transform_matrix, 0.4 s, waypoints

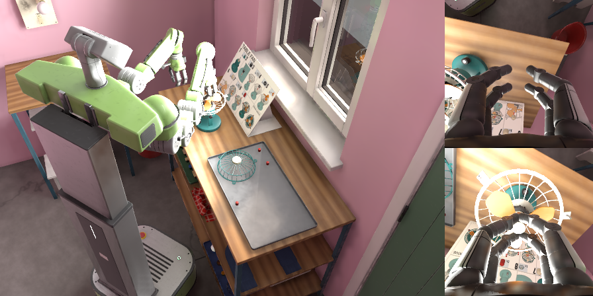R 634 -2 186, 0 0 -100, 21 98 0, 0, tips 19 -5 146, 18 6 146, -18 6 146, -18 -5 146. L 666 195 171, 0 0 -100, 45 89 0, 23, tips 18 19 146, 18 -20 147, -18 -20 146, -18 19 146. Base. Camera -628 -888 1486, 57 36 -74, 53 -85 0
right matrix: -0.977 0.214 0.002 0.634 0.214 0.977 -0.003 -0.002 -0.002 -0.003 -1.000 0.186; gripper: 0.000; thumb: 0.019 -0.005 0.146; index: 0.018 0.006 0.146; middle: -0.018 0.006 0.146; ring: -0.018 -0.005 0.146
left matrix: -0.892 0.452 0.001 0.666 0.452 0.892 -0.001 0.195 -0.002 -0.001 -1.000 0.171; gripper: 0.023; thumb: 0.018 0.019 0.146; index: 0.018 -0.020 0.147; middle: -0.018 -0.020 0.146; ring: -0.018 0.019 0.146
base: 0.000 0.000 0.000

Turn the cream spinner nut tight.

right matrix: -0.455 0.890 0.002 0.635 0.890 0.455 0.002 -0.002 0.001 0.003 -1.000 0.186; thumb: 0.018 0.008 0.140; index: 0.018 -0.013 0.137; middle: -0.018 -0.013 0.136; ring: -0.018 0.013 0.137
left matrix: -0.892 0.452 0.001 0.666 0.452 0.892 0.000 0.195 -0.001 0.000 -1.000 0.170; index: 0.018 -0.020 0.146; middle: -0.018 -0.020 0.147
